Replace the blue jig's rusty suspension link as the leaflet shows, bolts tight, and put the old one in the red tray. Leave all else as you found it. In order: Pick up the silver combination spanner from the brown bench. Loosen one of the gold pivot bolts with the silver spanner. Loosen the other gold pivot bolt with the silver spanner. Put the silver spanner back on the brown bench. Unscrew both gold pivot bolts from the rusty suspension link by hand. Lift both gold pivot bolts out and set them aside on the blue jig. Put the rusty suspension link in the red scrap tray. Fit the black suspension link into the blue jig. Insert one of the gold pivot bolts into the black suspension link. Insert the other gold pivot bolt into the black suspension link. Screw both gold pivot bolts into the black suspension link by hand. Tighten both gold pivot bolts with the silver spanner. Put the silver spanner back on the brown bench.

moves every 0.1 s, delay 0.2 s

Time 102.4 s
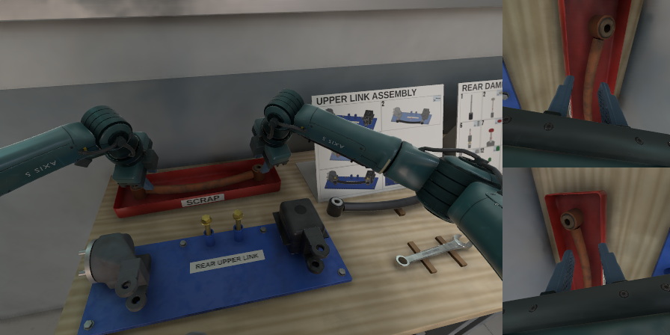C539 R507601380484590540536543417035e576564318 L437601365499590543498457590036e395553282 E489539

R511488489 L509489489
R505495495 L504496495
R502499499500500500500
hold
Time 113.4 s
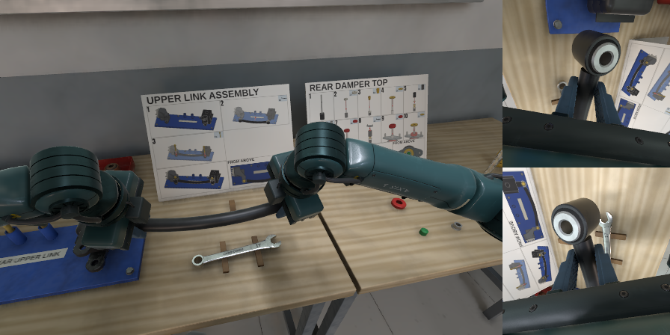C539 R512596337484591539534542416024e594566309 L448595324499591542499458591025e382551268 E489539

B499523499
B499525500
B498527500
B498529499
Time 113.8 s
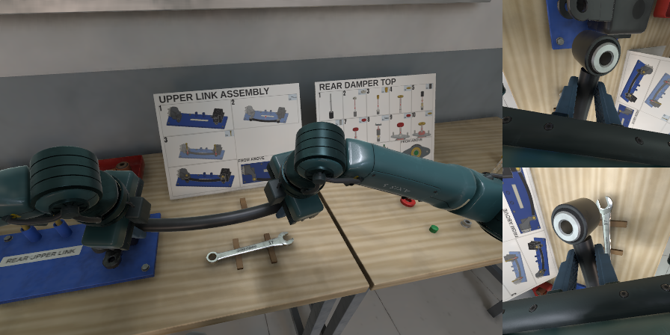C539 R512596337484591539534542416024e594566309 L448595324499591542499458591025e382551268 E489539

R501498499 B498531499
B498533500
B498534500
B498535499
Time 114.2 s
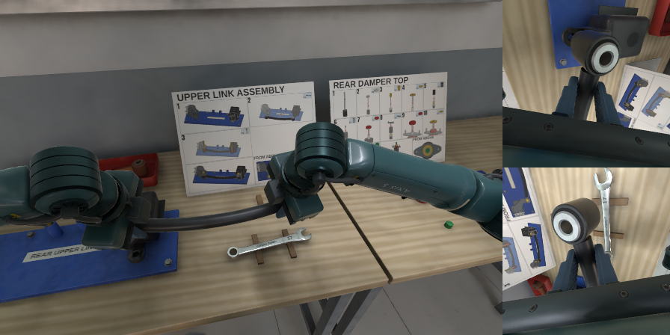C539 R512596337484591539534542416024e594566309 L448595324499591542499458591025e382551268 E489539

B498537499
B498537500
B498538500
B498539499
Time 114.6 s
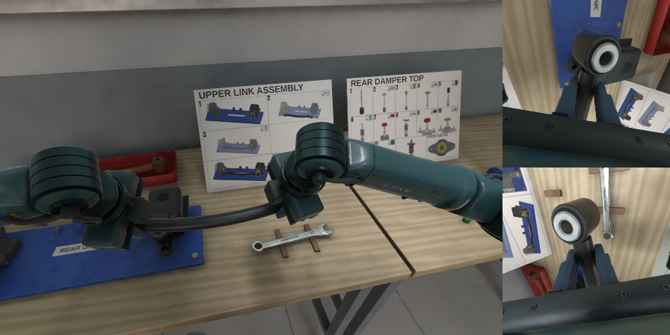C539 R512596337484591539534542416024e594566309 L448595324499591542499458591025e382551268 E489539

B498539499
B498539500
B498539500
B498538499
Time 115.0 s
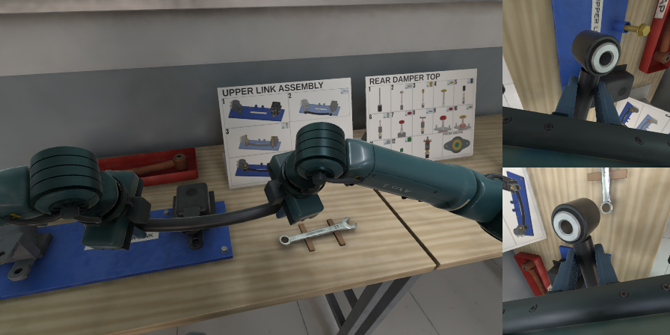C539 R513596337484591539534542416024e594566309 L448595324499591542499458591025e382551268 E489539

B498537499
B498537499
B498536500
B498535500
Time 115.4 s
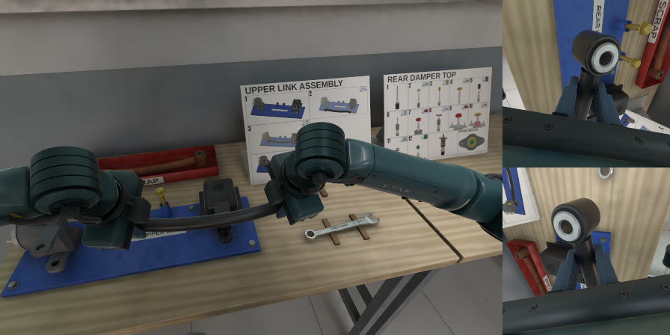C539 R513596337484591539534542416024e594566309 L448595324499591542499458591025e382551268 E489539

B498533500
B498532499
B498530499
B499528499
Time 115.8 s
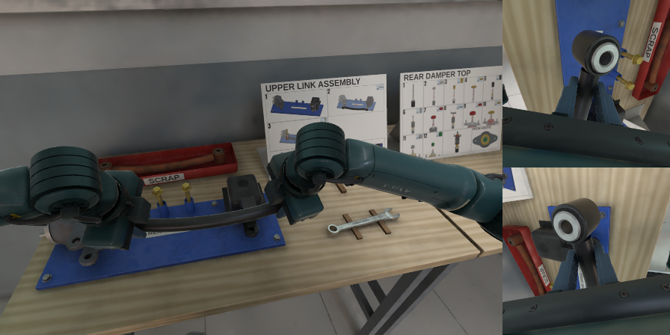C539 R513596337484591539534542416024e594566309 L448595324499591542499458591025e382551268 E489539

B499526500
B499524500
B499521500
B499519500
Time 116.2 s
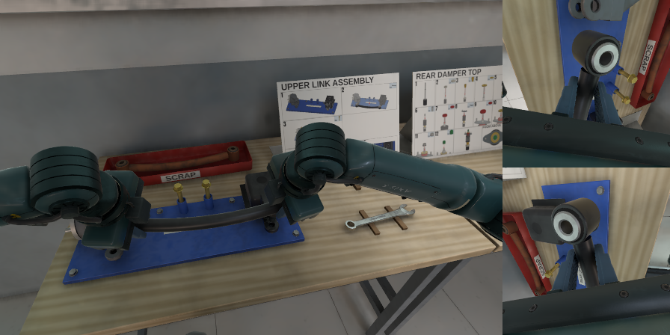C539 R513596337484591539534542416024e594566309 L448595324499591542499458591025e382551268 E489539

B499516500
B499514499
B499511499
B499508500
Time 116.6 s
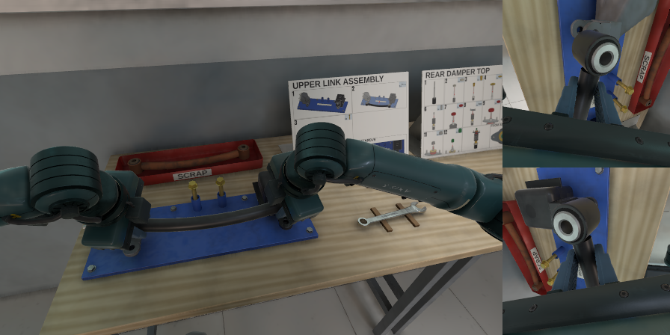C539 R513596337484591539534542416024e594566309 L448595324499591542499458591025e382551268 E489539

B500505500
hold
hold
hold
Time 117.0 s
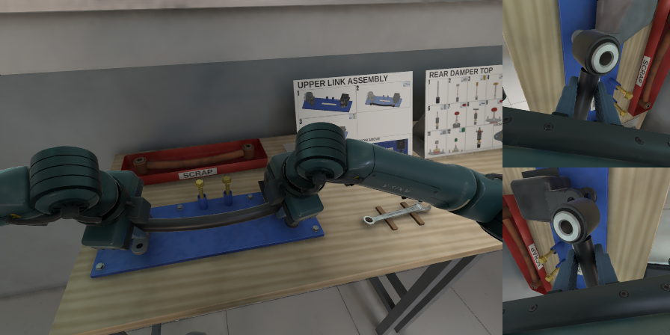C539 R513596337484591539534542416024e594566309 L448595324499591542499458591025e382551268 E489539

hold
hold
R503506495500500500500 L503506494500500500500
R506515490500499500500 L506516489
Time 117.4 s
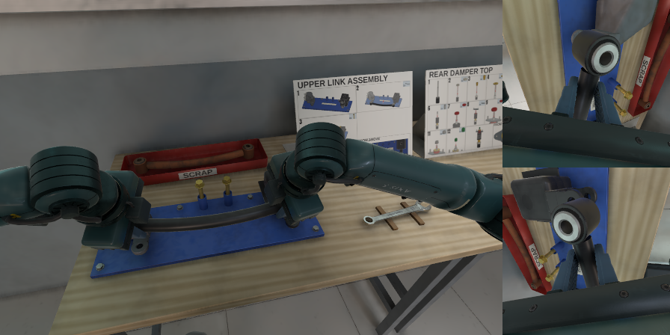C539 R513596337484591539534542416024e594566309 L448595324499591542499458591025e382551268 E489539

R508524488 L508525486500499500500
R507530489 L508531486
R505533494 L505535492
R502531499500500500500 L502533498
